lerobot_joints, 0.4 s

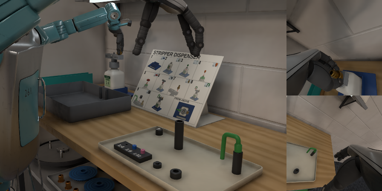R joints 122 61 -74 112 83 -94 50, 502 -281 334, 0 0 -100, 100 0 0, 96, tips 15 -12 123, 21 106 124, 4 106 125. L joints 139 86 -108 81 54 -97 65, 426 692 247, -1 0 -100, -19 -98 0, 19, tips 16 -29 124, 23 -64 125, 6 -62 125. Torso joints 230. Base. Camera 396 -870 381, 10 97 -23, 100 -10 1
{"right_j1.pos": 121.8, "right_j2.pos": 60.8, "right_j3.pos": -74.1, "right_j4.pos": 112.2, "right_j5.pos": 83.2, "right_j6.pos": -94.3, "right_j7.pos": 50.0, "right_grip.pos": 100, "right_thumb_x.pos": 15.0, "right_thumb_y.pos": -11.9, "right_thumb_z.pos": 123.1, "right_index_x.pos": 21.2, "right_index_y.pos": 105.6, "right_index_z.pos": 124.3, "right_middle_x.pos": 4.1, "right_middle_y.pos": 106.2, "right_middle_z.pos": 125.3, "left_j1.pos": 138.8, "left_j2.pos": 85.8, "left_j3.pos": -108.1, "left_j4.pos": 81.0, "left_j5.pos": 53.9, "left_j6.pos": -96.7, "left_j7.pos": 65.4, "left_grip.pos": 20, "left_thumb_x.pos": 15.8, "left_thumb_y.pos": -28.9, "left_thumb_z.pos": 124.4, "left_index_x.pos": 23.3, "left_index_y.pos": -63.5, "left_index_z.pos": 125.1, "left_middle_x.pos": 5.7, "left_middle_y.pos": -62.1, "left_middle_z.pos": 125.4, "t1.pos": 229.6, "forward.pos": 0.0, "left.pos": 0.0, "turn_left.pos": 0.0}

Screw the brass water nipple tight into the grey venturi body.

{"right_j1.pos": 121.8, "right_j2.pos": 60.8, "right_j3.pos": -74.1, "right_j4.pos": 112.2, "right_j5.pos": 83.1, "right_j6.pos": -94.3, "right_j7.pos": 50.0, "right_grip.pos": 100, "right_thumb_x.pos": 15.0, "right_thumb_y.pos": -11.9, "right_thumb_z.pos": 123.1, "right_index_x.pos": 21.2, "right_index_y.pos": 105.6, "right_index_z.pos": 124.3, "right_middle_x.pos": 4.0, "right_middle_y.pos": 106.1, "right_middle_z.pos": 125.3, "left_j1.pos": 139.2, "left_j2.pos": 94.0, "left_j3.pos": -101.2, "left_j4.pos": 78.2, "left_j5.pos": 71.5, "left_j6.pos": -80.1, "left_j7.pos": 14.8, "left_grip.pos": 4, "left_thumb_x.pos": 14.8, "left_thumb_y.pos": -40.9, "left_thumb_z.pos": 121.4, "left_index_x.pos": 22.5, "left_index_y.pos": -57.8, "left_index_z.pos": 123.4, "left_middle_x.pos": 5.7, "left_middle_y.pos": -57.2, "left_middle_z.pos": 123.7, "t1.pos": 229.7, "forward.pos": 0.1, "left.pos": 0.0, "turn_left.pos": 0.0}
